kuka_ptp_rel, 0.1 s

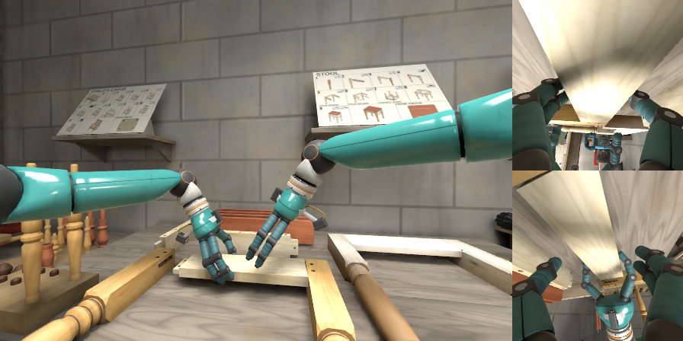R joints 107 32 -75 66 98 -58 -115, 611 87 779, 7 48 -87, -98 20 4, 103, tips 0 -61 145, 12 60 147, -12 60 147. L joints 75 52 -39 72 92 -75 -150, 615 177 725, 4 -53 -85, 100 9 -1, 74, tips 0 47 145, 12 -44 147, -12 -45 147. Torso joints 365. Base. Head 12 0. Camera 181 19 959, 98 21 -1, 21 -98 0

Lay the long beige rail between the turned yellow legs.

R: PTP_REL {A1 0.18, A2 -2.66, A3 1.55, A4 -5.37, A5 1.88, A6 -2.36, A7 -7.85}
R: GRIP(103.7)
L: GRIP(59.5)
